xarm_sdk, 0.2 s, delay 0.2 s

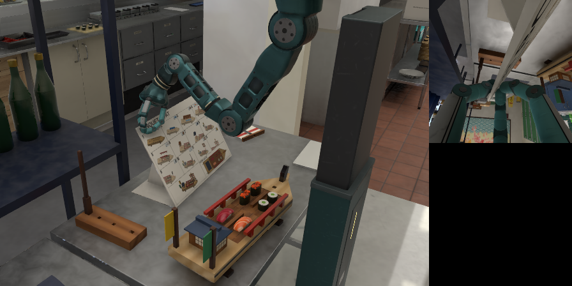R 502 133 251, -12 60 -79, -96 13 24, 2, tips 0 -13 152, 7 4 149, -7 4 150. Base. Camera -339 1011 831, 48 -74 -46, -83 -55 2
arm.set_servo_cartesian([502.3, 133.1, 251.0, 162.9, 34.4, -107.6])
arm.set_gripper_position(14)
arm.move_thumb(0.0, -13.3, 152.1)
arm.move_index(6.6, 3.8, 149.4)
arm.move_middle(-6.7, 3.8, 150.3)
base.move(0.0, 0.0, 0.0)

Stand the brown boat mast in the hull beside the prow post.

arm.set_servo_cartesian([509.7, 144.8, 251.1, 162.8, 34.3, -108.6])
arm.set_gripper_position(0)
arm.move_thumb(0.0, -3.0, 146.6)
arm.move_index(-1.9, -1.2, 143.8)
arm.move_middle(3.0, -1.2, 144.1)
base.move(0.1, 0.0, 0.0)
